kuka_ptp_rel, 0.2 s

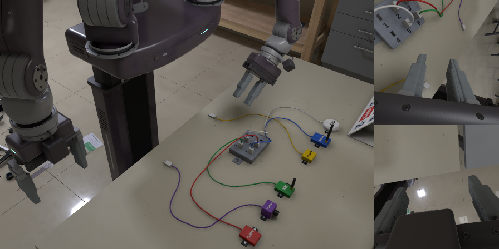R joints 60 24 13 112 0 31 -60, 239 -500 226, 0 0 -100, 0 -100 0, 94. L joints 4 10 80 77 -114 -51 -108, 314 48 123, -12 -72 -69, -64 -47 60, 33. Torso joints 840. Base. Camera 678 -666 717, -47 58 -66, 78 63 0

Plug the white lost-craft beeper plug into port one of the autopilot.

L: PTP_REL {A1 -6.36, A2 -2.40, A3 -3.19, A4 6.99, A5 -0.83, A6 9.53, A7 14.73}
